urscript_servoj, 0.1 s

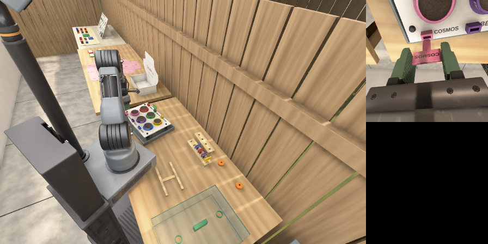R joints -49 40 99 0 40 62, 370 361 935, 0 1 -100, -23 -97 0, 44. Torso joints 577. Base. Camera -200 -493 1691, 62 40 -67, 59 -80 6
servoj([-0.8595, 0.7027, 1.7356, 0.0082, 0.7010, 1.0836])
rq_move(137)
set_torso([0.577])
set_base([0.000, 0.000, 0.0000])

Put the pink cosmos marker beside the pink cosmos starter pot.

servoj([-0.8580, 0.7112, 1.7320, 0.0077, 0.6968, 1.0821])
rq_move(150)
set_base([0.000, 0.000, 0.0001])
